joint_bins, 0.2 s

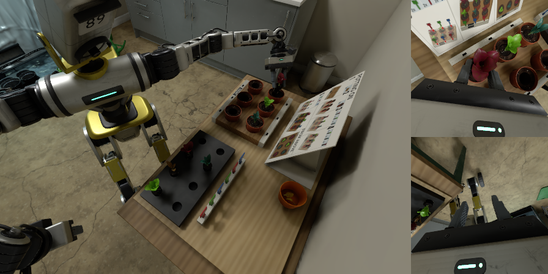R joints 119 42 -123 95 -55 90 46, 403 -220 174, -34 2 -94, -6 -100 0, 54. L joints 112 121 -96 60 -67 88 -79, 171 705 134, 60 -21 -77, -32 -95 0, 35. Torso joints 334. Base. Camera 669 50 748, -52 28 -81, 48 88 0

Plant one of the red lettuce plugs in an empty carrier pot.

128 128 128 128 128 128 128 124 133 129 117 126 130 122 122 73 128 128 128 128
